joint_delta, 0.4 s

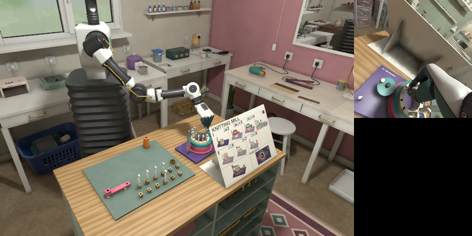R joints 33 8 64 -25 -74 56, 582 -381 938, 3 -3 -100, 54 -84 4, 0, tips 15 37 124, 17 52 126, 7 45 63, -10 43 56, -22 42 51. Torso joints 446. Base. Camera 224 -1509 1672, 14 85 -51, 99 -15 2

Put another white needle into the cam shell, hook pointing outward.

R496499490498513506501t501511496i501496498m500500500r500500500l501499501 B500500500
